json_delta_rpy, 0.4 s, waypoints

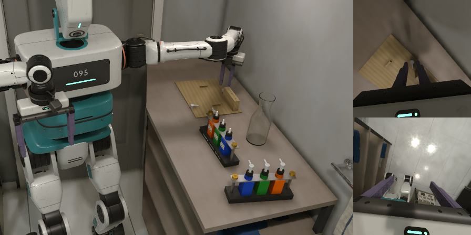R 332 -168 257, 0 0 -100, 0 -100 0, 128. L -37 771 57, 1 0 -100, 73 68 1, 28. Base. Camera 1310 -382 1088, -67 45 -58, 49 87 10

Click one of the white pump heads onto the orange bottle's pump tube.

{"left": {"position": {"x": -0.1, "y": -0.6, "z": -33.1}, "rotation": {"roll": -0.5, "pitch": 0.1, "yaw": -0.5}}}
